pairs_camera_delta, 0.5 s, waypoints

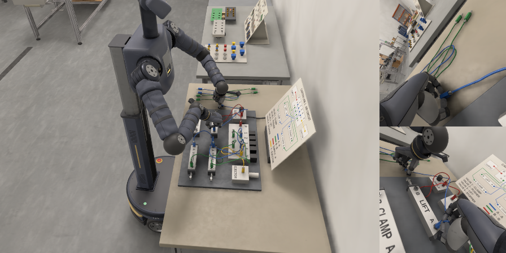R 137 6 1769, 9 71 70, 90 -36 25, 0, tips 17 37 105, 19 55 107, 7 45 63, -10 43 56, -22 42 51. L 187 -127 2028, -14 78 61, -16 59 -79, 5, tips 17 -32 106, 18 -60 107, 7 -43 74, -10 -40 66, -21 -39 60. Base. Camera 1250, -4 -75 -66

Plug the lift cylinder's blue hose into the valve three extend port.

R: position x=-1 y=+15 z=+9 rotation rx=-0.4 ry=-0.1 rz=+0.5 grip=+1 thumb thumb_x=+2 thumb_y=+8 thumb_z=-3 index index_x=+2 index_y=-9 index_z=-4 middle middle_x=+0 middle_y=+0 middle_z=+0 ring ring_x=+0 ring_y=+0 ring_z=+0 little little_x=+1 little_y=+0 little_z=+0 | L: position x=+1 y=+1 z=+0 rotation rx=-0.1 ry=-0.1 rz=+0.1 grip=-5 thumb thumb_x=+1 thumb_y=-6 thumb_z=-3 index index_x=+1 index_y=+7 index_z=-3 middle middle_x=+0 middle_y=+0 middle_z=-3 ring ring_x=+0 ring_y=+0 ring_z=-3 little little_x=+1 little_y=+0 little_z=-3 | base forward=+0 left=+0 turn_left=+0.0
